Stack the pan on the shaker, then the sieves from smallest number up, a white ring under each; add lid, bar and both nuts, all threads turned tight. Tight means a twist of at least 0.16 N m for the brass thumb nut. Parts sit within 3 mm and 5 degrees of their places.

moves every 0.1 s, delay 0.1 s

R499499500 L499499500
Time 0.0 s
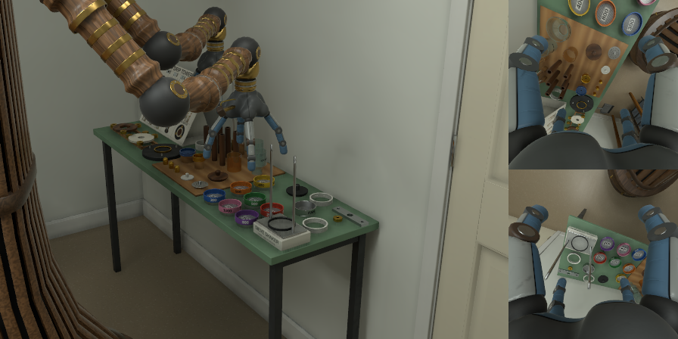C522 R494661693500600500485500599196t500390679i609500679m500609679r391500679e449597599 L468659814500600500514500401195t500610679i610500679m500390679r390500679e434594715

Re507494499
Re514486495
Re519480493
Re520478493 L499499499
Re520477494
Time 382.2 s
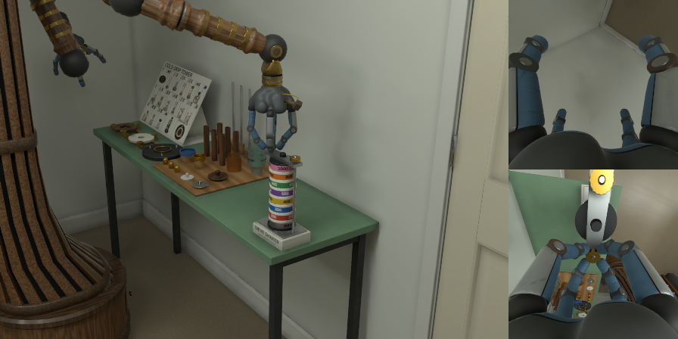C522 R513663714500600500401500514026t500477679i523500679m500522679r477500679e416554702 L304673999510582556524553419195t500610679i610500679m500390679r390500679e332638872

R499498500500533500500t500511494m500484491e501500502
R498498500500543500500t500512494i482500490m500483491r517500491
R498498501500546500500m500482490r517500490e502499502
R498498501500546500500
R499498501500547500500e504500503
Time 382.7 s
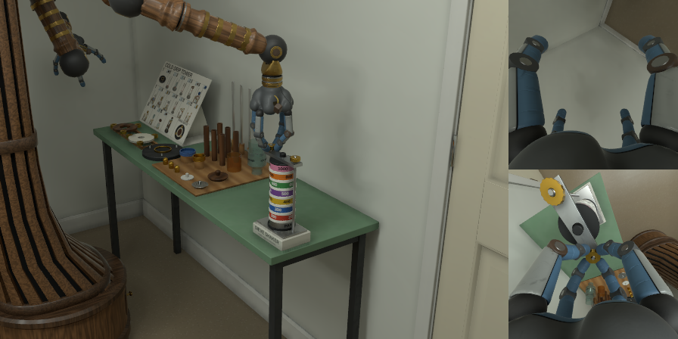C522 R513663714500600500434500575024t500478678i521500678m500522678r478500678e416554702 L304673999510582556524553419195t500610679i610500679m500390679r390500679e332638872

R499498500500547500500
R498498500500546500500e503500502
R498498500500546500500
R499498500500547500500
R498497500500547500500e503498502
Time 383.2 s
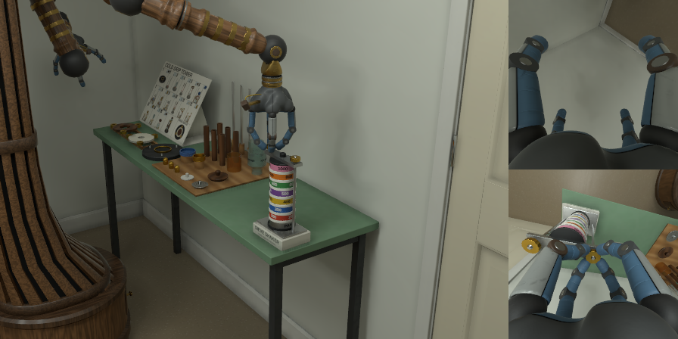C522 R513663714500600500517500599024t500478678i521500678m500522678r478500678e416554702 L304673999510582556524553419195t500610679i610500679m500390679r390500679e332638872

R498497500500547500500
R499498500500546500500
R499497500500546500500e504501503
R498497500500547500500
R498498500500547500500e502498502
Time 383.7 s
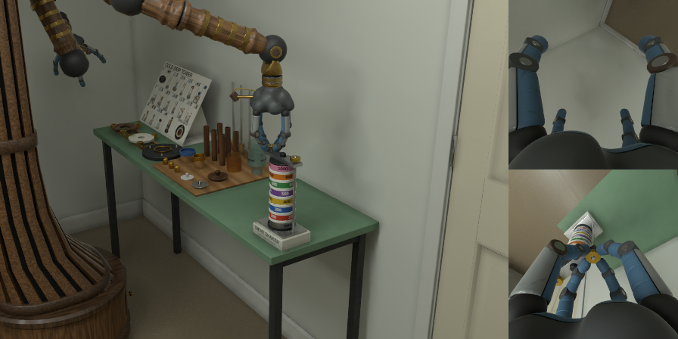C522 R513663714500600500587500548024t500478678i522500678m500522678r478500678e416553702 L304673999510582556524553419195t500610679i610500679m500390679r390500679e332638872

R498497500500546500500
R498497500500546500500e503499502
R498497500500547500500
R498497500500547500500i482501490r516500492e502499502
R498497500500547500500
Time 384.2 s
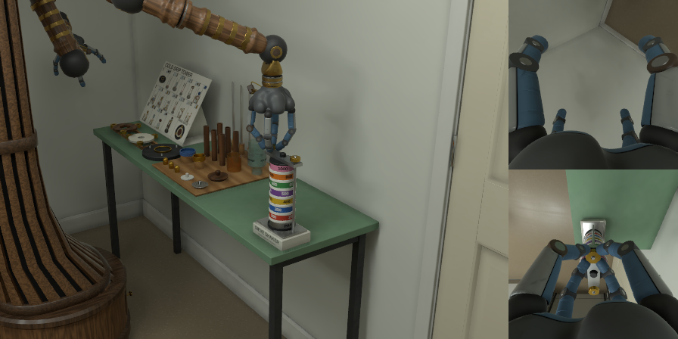C522 R513663714500600500592501462024t500478678i521500678m500522678r478500678e417552702 L305673999510582556524553419195t500610679i610500679m500390679r390500679e332638872

R498497500500546500500e504498503
R498497500500546500500
R498497500499547500500
R498497500499547500500e502499502
R498497500500546500500e505497503
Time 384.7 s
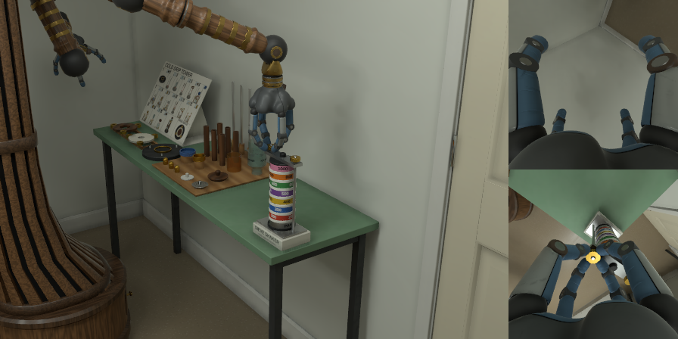C522 R513663714499600500528500404024t500478678i521500678m500522678r478500678e417551702 L305673999510582556524553419195t500610679i610500679m500390679r390500679e332638872

R498497500500546500500
R498497500500547499500e504498502
R498497501500547499500i483500491m500483491r515501492
R498497501500546500500t500506497i492500496m500492496r508500496
R498497500500546500500t500499500i500500501m500499500r500499500e504498503
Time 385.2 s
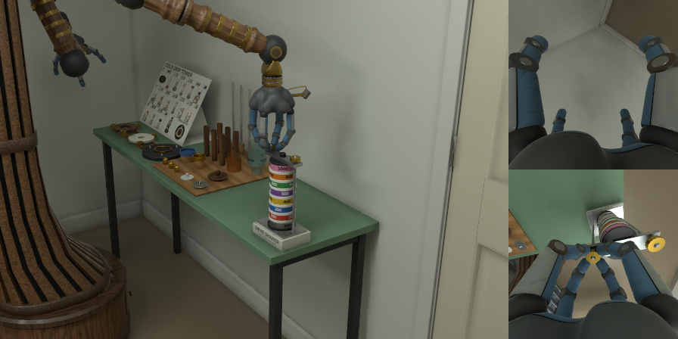C522 R513663714500600500443500418024t500478678i522500678m500522678r478500678e418550702 L304673999510582556524553419195t500610679i610500679m500390679r390500679e332638872

R498497500500538500500i501500500m500501500r499500500
R498497501500519500500t500499500i501500500m500502500r499500500
R498498501500505500500t500499499i502501499m500502499r499500499
Rt500497499i503501499m500503499r497500499
Rm500503500r497500500
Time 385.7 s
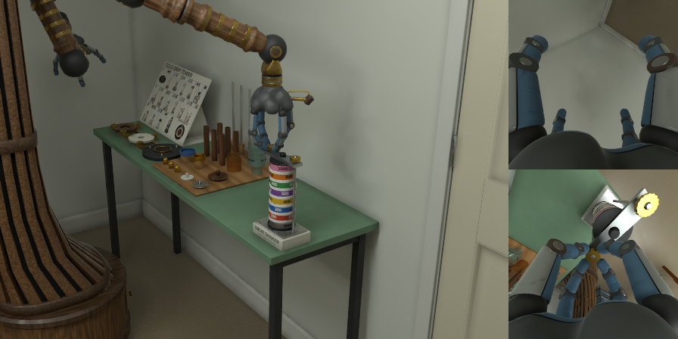C522 R513663714500600500413500450030t500475678i524500679m500524678r476500678e418548703 L304673999510582556524553419195t500610679i610500679m500390679r390500679e332638872

Rt500498500i503500500
R499499501500496500500m500502501
R499499501500489500500t500499501r499500501
R499499500500478500500
R498499500500465499500m500501500r499500500e502503501
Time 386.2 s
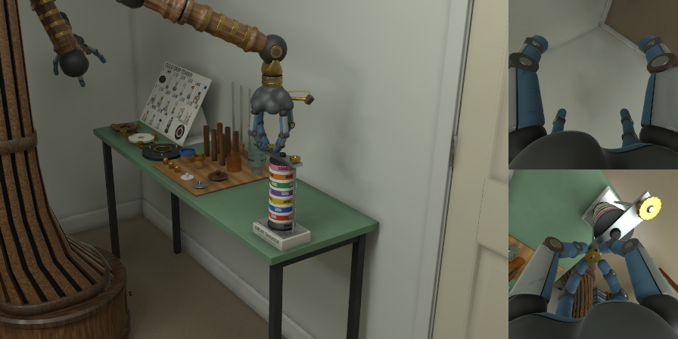C522 R513663714499600500420500440036t500472679i528501679m500527679r473500679e418549703 L304673999510582556524553419195t500610679i610500679m500390679r390500679e332638872

R498499500500457499500
R498499500500455500500e501503502
R498499500500454500500
R499498501500454500500
R499499501500454500500e501505502
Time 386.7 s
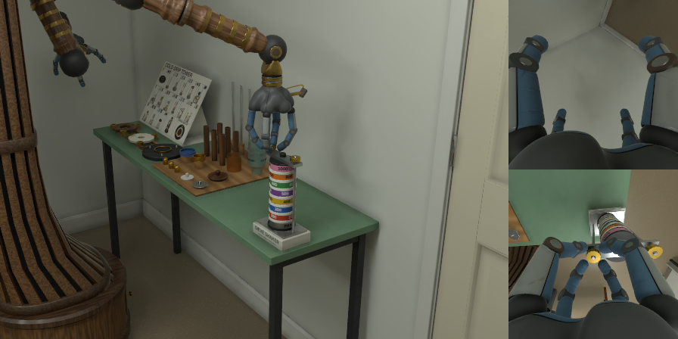C522 R513663714500600500490500400037t500472679i528501679m500528679r472500679e417551702 L304673999510582556524553419195t500610679i610500679m500390679r390500679e332638872

R499499500500454500500
R498498500500454500500e502502502
R498498500500454499500
R499498500500454499500e501503501
R498499500500454500500
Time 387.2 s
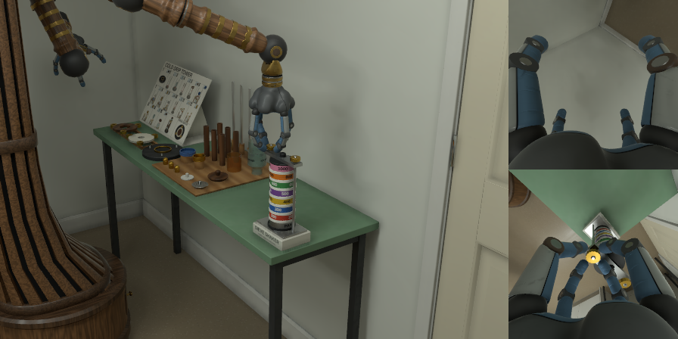C522 R513663714500600500571500430037t500472679i528501679m500528679r472500679e417552702 L304673999510582556524553419195t500610679i610500679m500390679r390500679e332638872

R499498500500454500500e504504503
R498499500500454500500
R499499501500454500500e503502503
R498499501500455500500
R499498500499455499500e503501502
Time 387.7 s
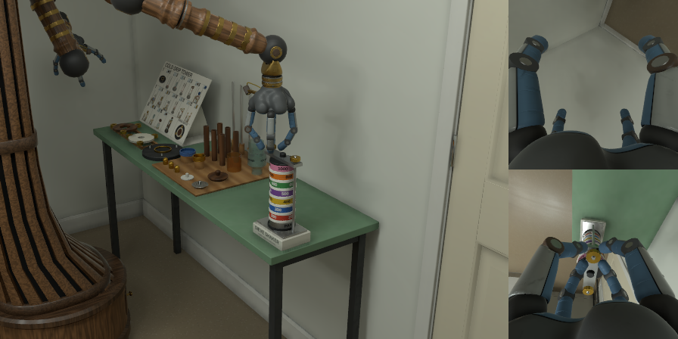C522 R513663714500600500599500511037t500472679i528501679m500528679r472500679e417553702 L304673999510582556524553419195t500610679i610500679m500390679r390500679e332638872

R498498500500454499500
R498498500500454500500
R498499500500454500500e502503502
R499499501500454500500
R499499501499454500500e503502503
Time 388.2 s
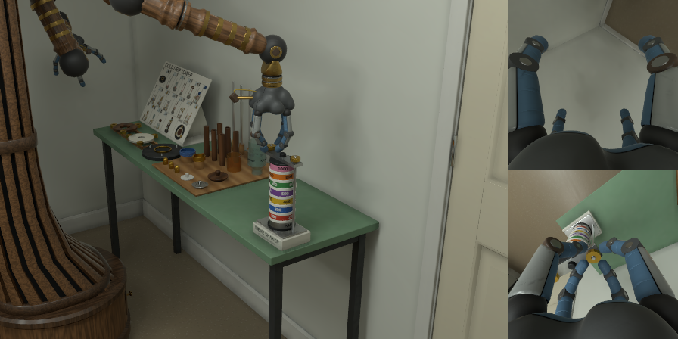C522 R513663714500600500555500584037t500472679i528501679m500528679r472500679e416553702 L304673999510582556524553419195t500610679i610500679m500390679r390500679e332638872

R498499501499454500500
R498498500500454500500e502502502
R498499500500454500500t500504500i497499500m500496500r503500500
R499498500500454499500t500505500i496499500m500495500r504500500e501502501
R498499501500458500500t500505500i495500500m500495500r505500500
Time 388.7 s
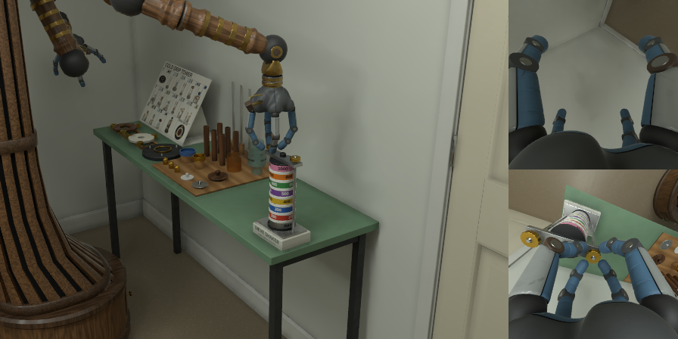C522 R513663714500600500470500595033t500474679i526500679m500526679r473500679e416554702 L304673999510582556524553419195t500610679i610500679m500390679r390500679e332638872

R498498500500474500500t500505500i495500500m500495500r505500500
Rt500501500i495500500m500499500r505500500
Rt500502499i499500499m500498499r501500499
R499499501500500500500t500506496i493500495m500491495r508500495
Rt500512494i486500492m500484492r515500492
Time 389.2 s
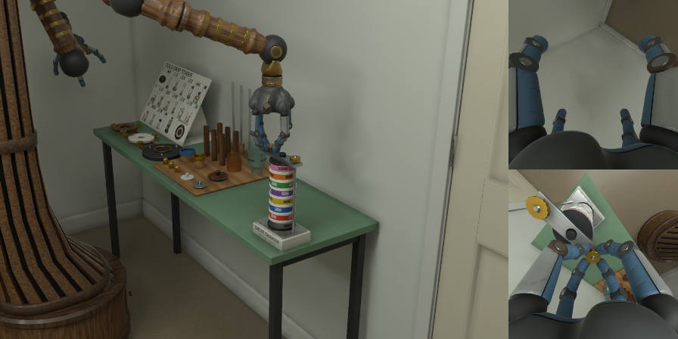C522 R513663714500600500441500581027t500477679i523500679m500523679r477500679e416555702 L304673999510582556524553419195t500610679i610500679m500390679r390500679e332638872

Rt500514493i481500490m500480490r519500490
Rt500509496i488500494m500487494r513500494
R498497500i488500494m500487493r512500494
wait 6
R499496500500508499500
R499496500500518499500e502498501
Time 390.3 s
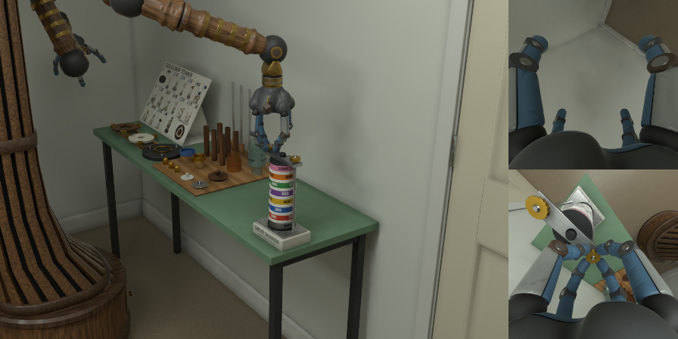C522 R513663714500600500442500582024t500478679i522500678m500522678r478500678e416555702 L304673999510582556524553419195t500610679i610500679m500390679r390500679e332638872

R498496500500530500500t500510495i487500494m500486493r513500493e503497502
R498496500500540500500t500512494i484500492m500482491r516499492e505499503
R498497500500545500500t500513493i482500490m500481489r518499490e502500502
R498497500500546500500
R498496500500546500500e502500502
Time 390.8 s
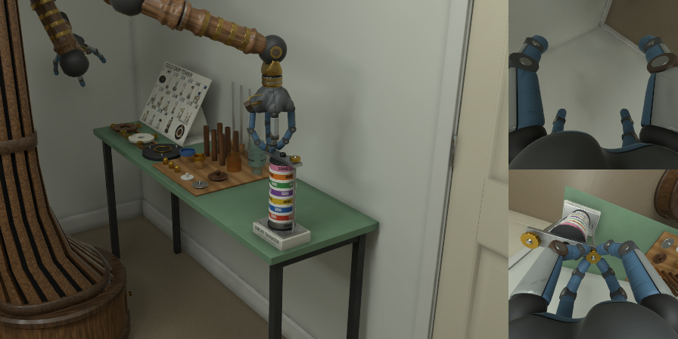C522 R513664714500600500507500600024t500479679i521500678m500522679r478500678e416554702 L305673999510582556524553419195t500610679i610500679m500390679r390500679e332638872

R499496500500546500500e504498503
R499496500500546500500e504499503
R498496500500546500500e502499502
R498496500500546500500e502499502
R499496500500546500500e504500503
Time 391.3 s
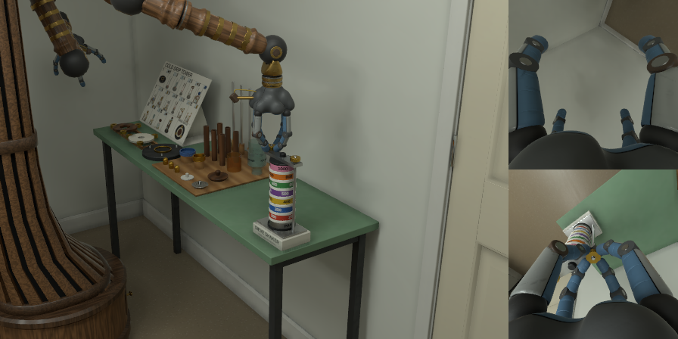C522 R513664714500600500582500558023t500479679i522500678m500522678r478500678e417553702 L305673999510582556524553419195t500610679i610500679m500390679r390500679e332638872

R499496500500546500500e504500503
R498496500500546499500e502499501
R498496500500546499500e502499501
R498496500500546500500e502500502
R499496500500546500500e504500503
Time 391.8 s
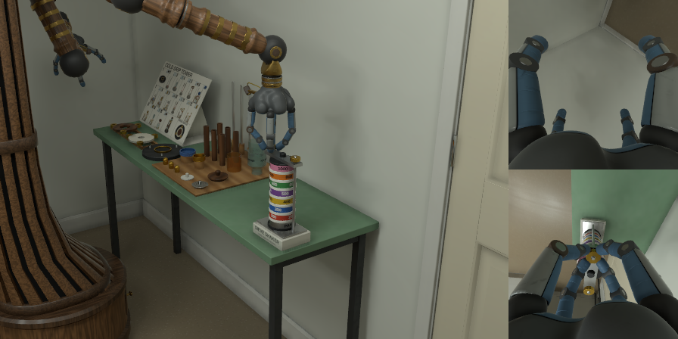C522 R513664714500600500596500474023t500479679i522500678m501522678r478500678e417552702 L304673999510582556524553419195t500610679i610500679m500390679r390500679e332638872

R499496500500546500500i482501490m498481489e504499503
R498496500500544500500e502499502
R498496500500537500500e502499502
R498496500500532500500e502499502
R498496500500530499500e502499501
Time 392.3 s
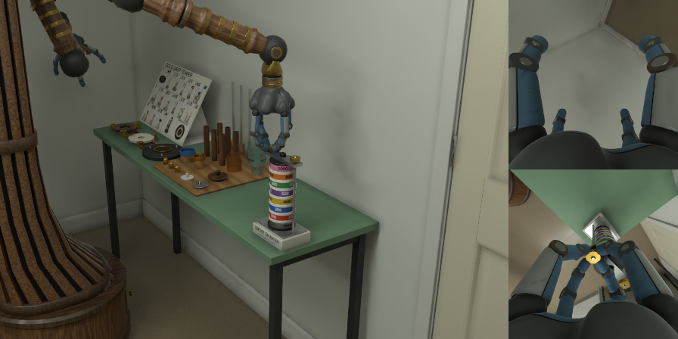C522 R513664714499600500549501413024t500479679i522499678m500522678r478500678e417551702 L305673999510582556524553419195t500610679i610500679m500390679r390500679e332638872

R498496500499529499500
R499496500500529500500i482504490m497482490r517497491
R499496500500530500500
R498496500500530500500i482506490m494482490r517494491e502498502
R498496500500528500500i483508491m492482490r518492490e504496503
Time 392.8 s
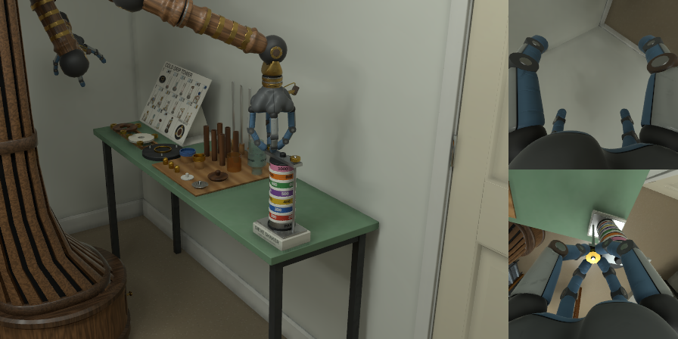C522 R513664714500600500494500400023t500479679i521496678m504521678r478504678e417550702 L304673999510582556524553419195t500610679i610500679m500390679r390500679e332638872

R498496500500520500500i483508491r518490490
R498497500500513500500
R498497500500511500500
R498497500500510499500
R498497500499510499500i483508490m492482490
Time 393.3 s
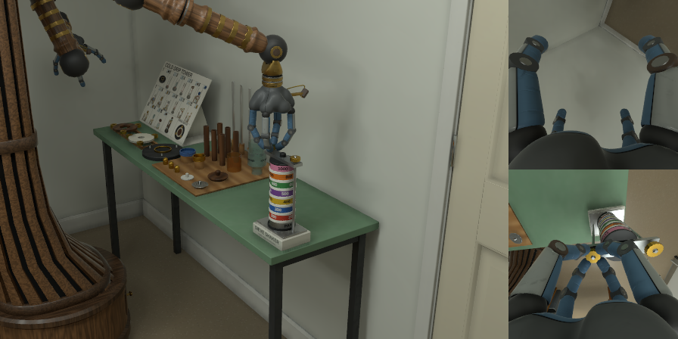C522 R513663714500600500464500407023t500478679i521498678m502521678r478501678e417550702 L304673999510582556524553419195t500610679i610500679m500390679r390500679e332638872

R498497500500511500500
R498498500500511500500
R498498501500497500500
Ri483509490m491482490r518491489
hold
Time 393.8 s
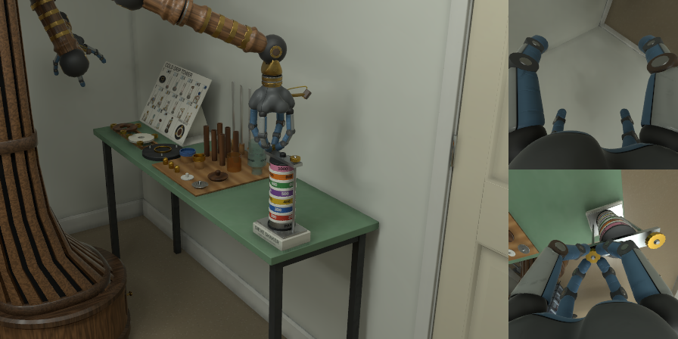C522 R513663714500600500458500409024t500478679i521499678m502521678r478501678e417550702 L304673999510582556524553419195t500610679i610500679m500390679r390500679e332638872

hold
R498498500
Rt500509495i488504494m496488494r512496494
Rt500502499i497501499m499497499r503499499
Rt500499500i501500500m500501500r499500500
Rt500499500i501501500m500501500r499500500
Rt500499499i502501499m499502499r498500499
Rt500498499i502501499m499502499r498500499
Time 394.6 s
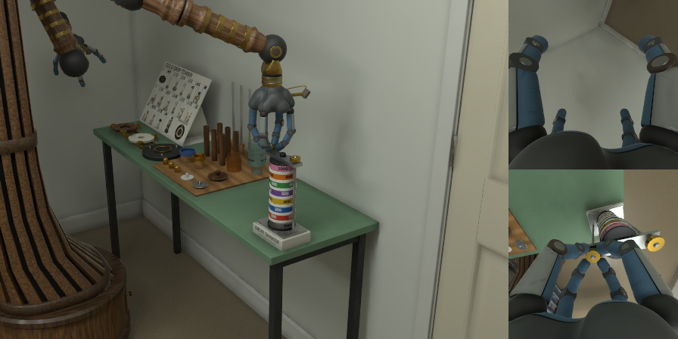C522 R513663714500600500458500409028t500476680i524499679m502523679r476501679e417550702 L304673999510582556524553419195t500610679i610500679m500390679r390500679e332638872

Rt500494500i506501500m499506500r494499500
Rt500495500r495499501
Rm499504501
Rm499502501
hold
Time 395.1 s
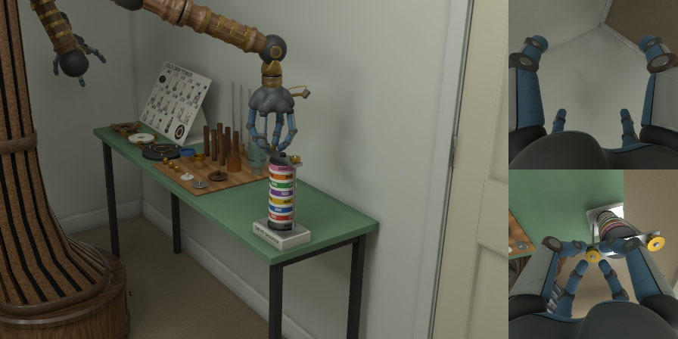C522 R513663714500600500458500409040t500470679i530500679m500529679r471500679e417550702 L304673999510582556524553419195t500610679i610500679m500390679r390500679e332638872

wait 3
R498498501
R498494501
R499489500
R499484500
R498480501t500496500i504500500m500505500r495500500e499486499
R497474502t500491500i510500500m500510500r490500500
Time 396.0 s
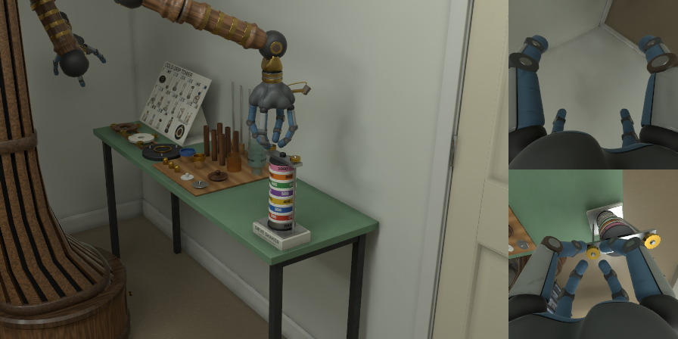C522 R513658714500600500458500409040t500470679i530500679m500529679r471500679e417546701 L304673999510582556524553419195t500610679i610500679m500390679r390500679e332638872

R495472505t500486500i514500500m500515500r485500500
R493474512t500484500i517500500m500517500r483500500
R489479519500500500500t500485500i516500500m500517500r483500500
R485484528t500490500m500511500e497485498
R481490537e498487499
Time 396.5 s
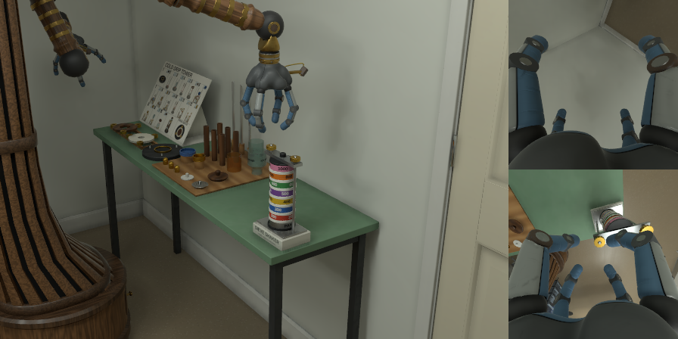C522 R509646720500600500458500409084t500448679i551500679m500551679r449500679e413536699 L304673999510582556524553419195t500610679i610500679m500390679r390500679e332638872

R478493543e501489501
R477496545e502492502
R478497542e502494502
R481498536e504498503
R485498528e505497504
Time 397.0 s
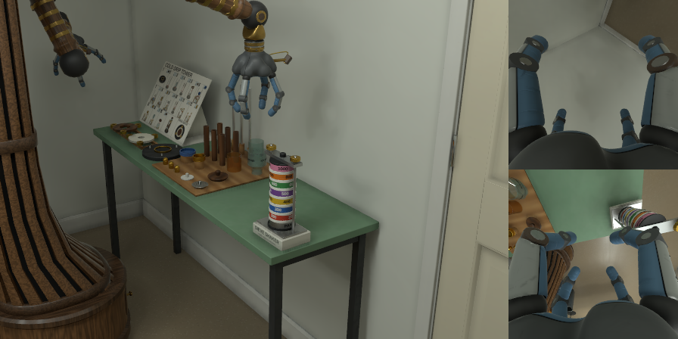C522 R499643743501600499458500409090t500445679i554500679m500554679r445500679e414531699 L304673999510582556524553419195t500610679i610500679m500390679r390500679e332638871

R489499520
R493499510
hold
hold
R499498500
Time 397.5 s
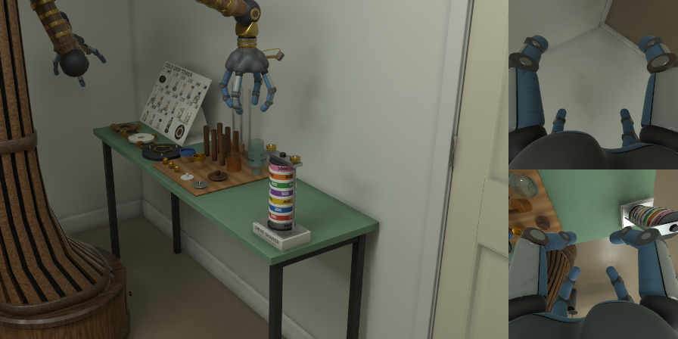C522 R495643750500600500458500409090t500445679i554500679m500554679r445500679e414530700 L305673999510582556524553419195t500610679i610500679m500390679r390500679e332638871

hold
hold
R499499501
hold
hold
hold
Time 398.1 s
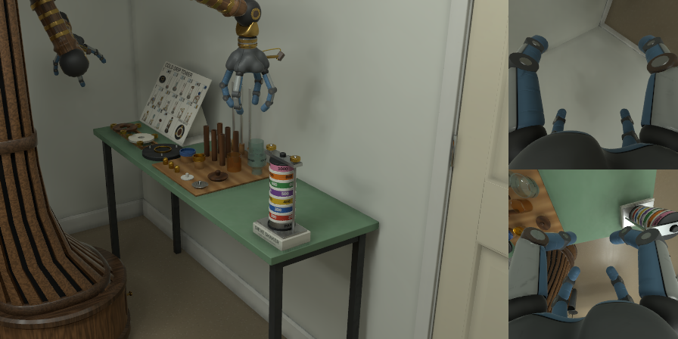C522 R496643751500600500458500409090t500445679i554500679m500554679r445500679e414530700 L304673999510582556524553419195t500610679i610500679m500390679r390500679e332638871

hold
hold
hold
hold
hold
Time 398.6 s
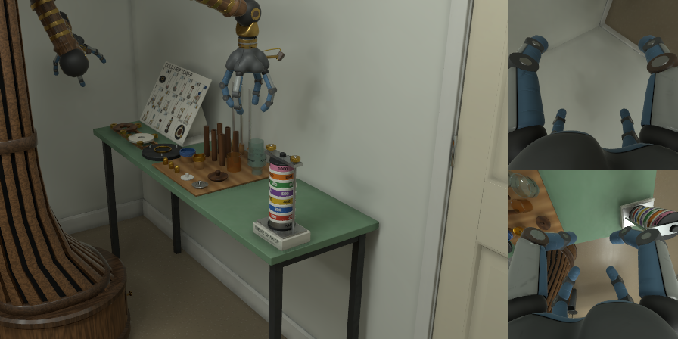C522 R496643750500600500458500409090t500445679i554500679m500554679r445500679e414530700 L304673999510582556524553419195t500610679i610500679m500390679r390500679e332638871

hold
hold
hold
hold
hold
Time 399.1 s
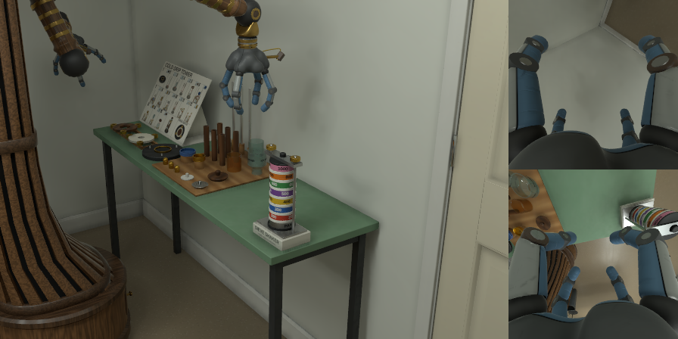C522 R496643751500600500458500409090t500445679i554500679m500554679r445500679e414530700 L304673999510582556524553419195t500610679i610500679m500390679r390500679e332638871

done
